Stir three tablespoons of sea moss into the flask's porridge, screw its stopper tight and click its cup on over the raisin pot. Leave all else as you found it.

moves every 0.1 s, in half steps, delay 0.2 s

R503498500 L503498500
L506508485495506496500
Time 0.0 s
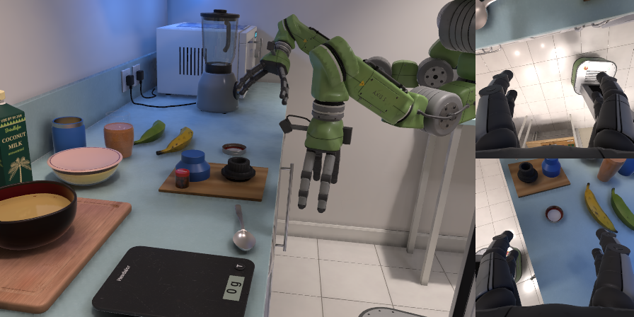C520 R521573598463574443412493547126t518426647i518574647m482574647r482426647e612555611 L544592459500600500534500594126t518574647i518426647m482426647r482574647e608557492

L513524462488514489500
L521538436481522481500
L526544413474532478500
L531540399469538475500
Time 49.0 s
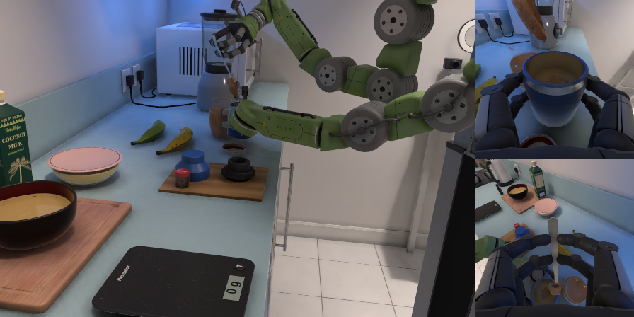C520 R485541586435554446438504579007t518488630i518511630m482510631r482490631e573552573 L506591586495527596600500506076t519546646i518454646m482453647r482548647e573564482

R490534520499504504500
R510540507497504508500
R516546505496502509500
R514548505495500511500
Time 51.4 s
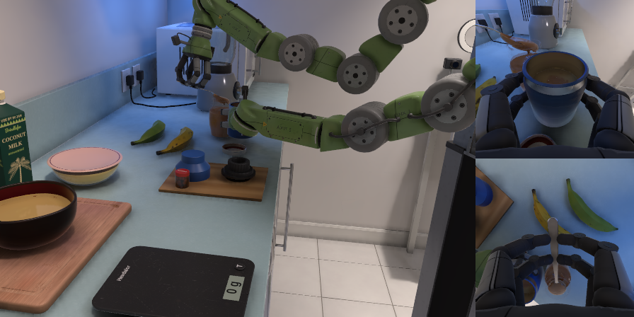C520 R466569585484598484440503580007t518488630i518511630m482510631r482490631e545537568 L506591586495527596600500505076t519546646i518454646m482453647r482548647e573564482

R510518490523500472500
R521506481515500483500
R533500467507500493500
R550498448503500500500
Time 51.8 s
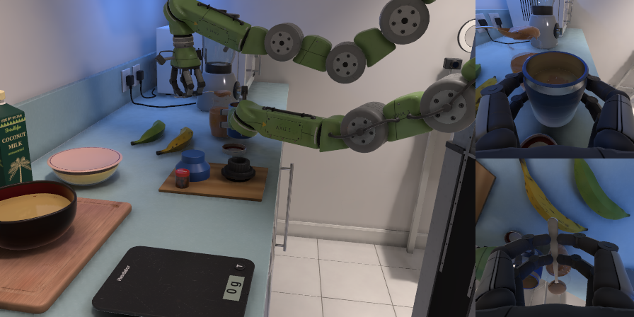C520 R467576583511599506441502581007t518488630i518511630m482510631r482490631e534529560 L506591586495527596600500505076t519546646i518454646m482453647r482548647e573565482

R564496433498500503500
R561494433495500504500
R548488448493500507500
R527468470482500521500
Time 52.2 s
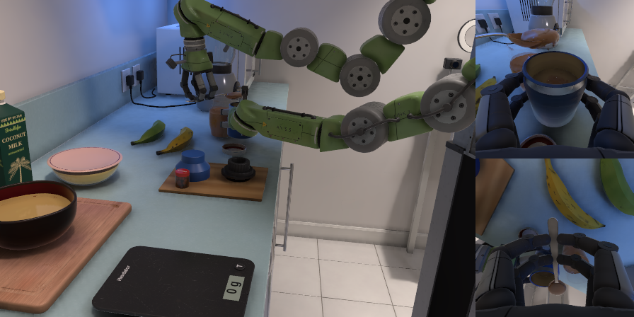C520 R477575572509599506441501581007t518488630i518511630m482510631r482490631e543532554 L506591586495527596600500505076t519546646i518454646m482453647r482548647e573565482

R513446492469500537500e551518522 Le496494502
R516426509456500554500e561536539 Le496492502
R528412520447500566500
R540412529446500567500e546522526 Le497506500
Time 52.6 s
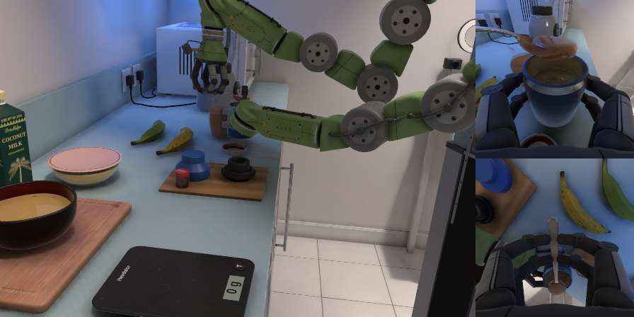C520 R481567567488599489440502580007t518488630i518511630m482510631r482490631e556535554 L506591586495527596600500505076t519546646i518454646m482453647r482548647e573564482

R551424535449500564500e557594551 Le497504500
R562442540450500565500e559612545 Le497494500
R574452548448498568500e577596531 Le496494502
R581462556449498567500
